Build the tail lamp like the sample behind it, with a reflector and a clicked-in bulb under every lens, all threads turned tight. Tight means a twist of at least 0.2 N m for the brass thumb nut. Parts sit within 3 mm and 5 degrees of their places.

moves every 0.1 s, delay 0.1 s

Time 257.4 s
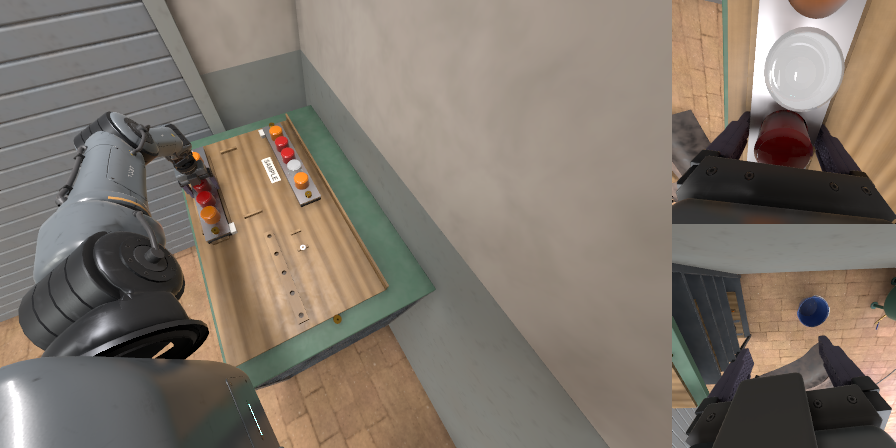C561 R587645193500600500557500418094e576526137 L369703397500600500590500544085e396587338 E555561

L500501500500500500490
L500501500500500500490
hold
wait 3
L500492500
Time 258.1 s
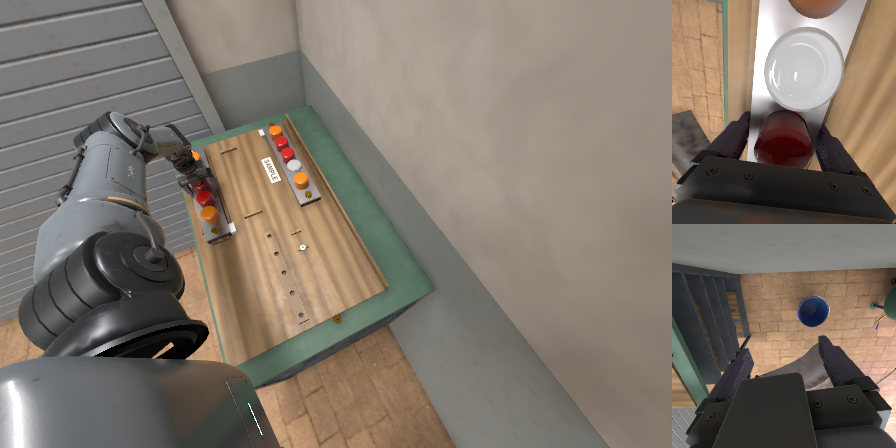C561 R587645193500600500557500418094e576526137 L369703397500600500590500544084e396587338 E555561

L500483500
L500476500
L499473500499499499500
L499482502500495499500
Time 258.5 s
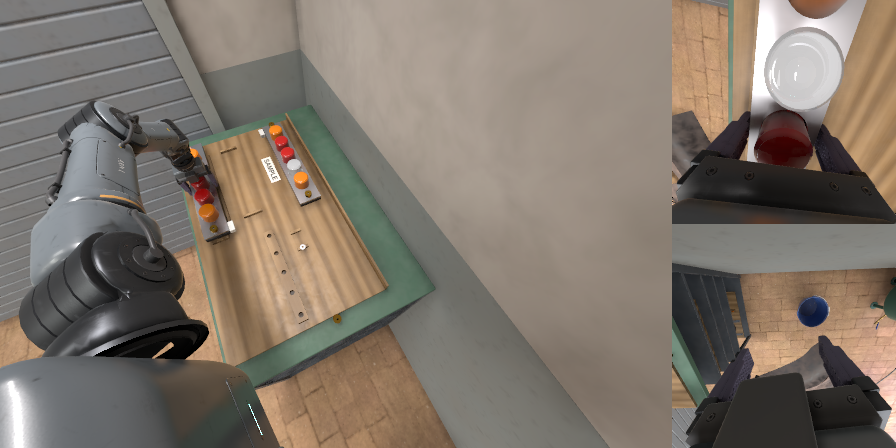C561 R587645192500600500557500418094e576526137 L369698397500600500590500544084e393581338 E555561

L499491502500491500500
L500497500499486500500
L499497501499481500500
L498496502500476500500
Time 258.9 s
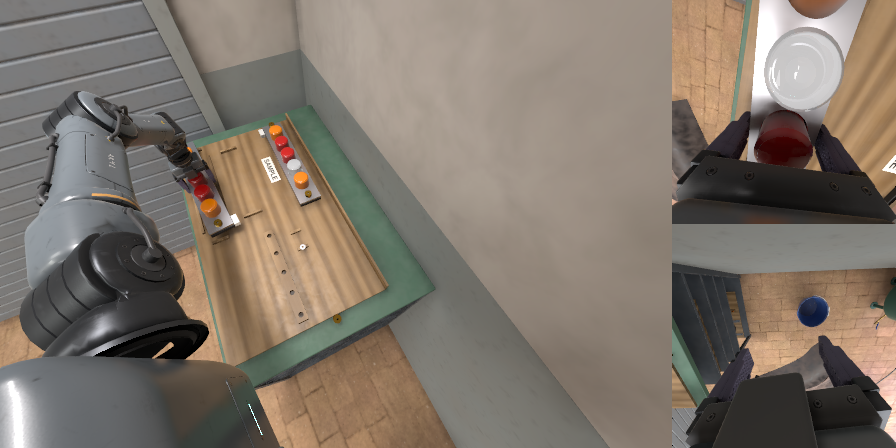C561 R587645192500600500557500418094e576526137 L369694397500600500582500557084e392577338 E555561

L499496501500473500500
L500496501500472499500
L500497501500472499500
L499496501500472500500
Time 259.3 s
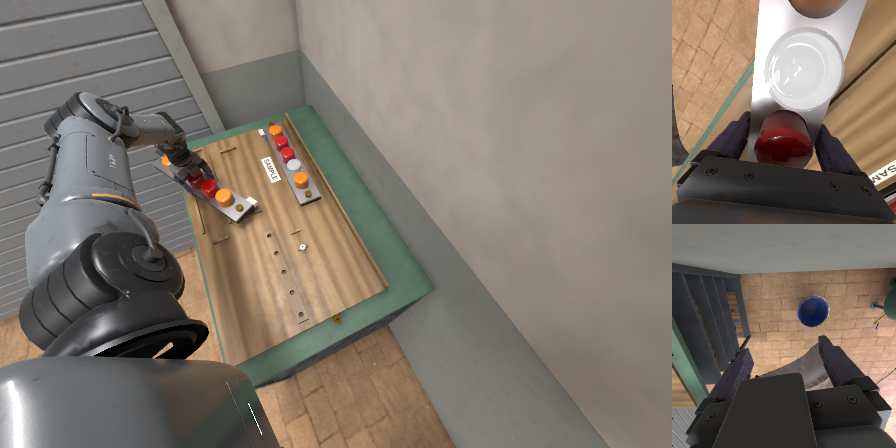C561 R587645192500600500557500418094e576526137 L369694397500600500551500586084e392578338 E555561

L499496500500472500500
L499496501500471500500
L499497501500471499500
L500497501500471499500
